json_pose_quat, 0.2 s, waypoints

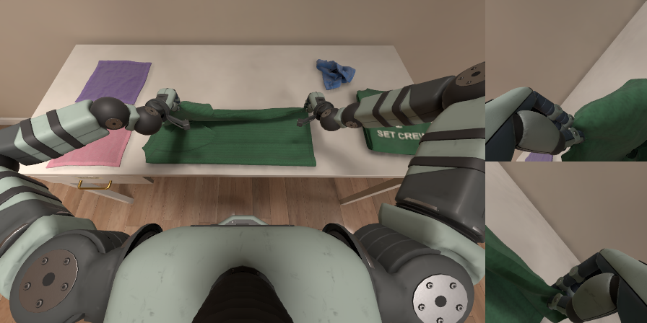R 611 -265 870, 40 0 -92, 92 0 40, 0, tips 12 28 105, 18 40 105, 3 39 106, -10 39 102. L 541 227 954, 39 1 -92, -92 1 -39, 0, tips 14 -32 105, 18 -43 106, 3 -38 106, -10 -38 103. Base. Head 0 66. Camera 114 0 1433, 41 0 -91, 0 -100 0
{"right": {"position": [0.611, -0.265, 0.870], "rotation": [0.144, 0.693, 0.691, 0.147], "gripper": 0.000, "thumb": [0.012, 0.028, 0.105], "index": [0.018, 0.040, 0.105], "middle": [0.003, 0.039, 0.106], "ring": [-0.010, 0.039, 0.102]}, "left": {"position": [0.541, 0.227, 0.954], "rotation": [0.146, -0.690, 0.696, -0.138], "gripper": 0.000, "thumb": [0.014, -0.032, 0.105], "index": [0.018, -0.043, 0.106], "middle": [0.003, -0.038, 0.106], "ring": [-0.010, -0.038, 0.103]}, "base": [0.000, 0.000, 0.000], "head": [-0.001, 1.150]}

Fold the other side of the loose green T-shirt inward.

{"right": {"position": [0.602, -0.265, 0.866], "rotation": [0.145, 0.693, 0.691, 0.148], "thumb": [0.018, 0.066, 0.082], "index": [0.014, 0.018, 0.091], "middle": [0.005, 0.027, 0.099], "ring": [-0.011, 0.039, 0.102]}, "left": {"position": [0.516, 0.226, 0.939], "rotation": [0.138, -0.693, 0.696, -0.130], "thumb": [0.019, -0.071, 0.081], "index": [0.015, -0.020, 0.093], "middle": [0.005, -0.027, 0.098], "ring": [-0.010, -0.039, 0.102]}, "head": [-0.002, 1.146]}
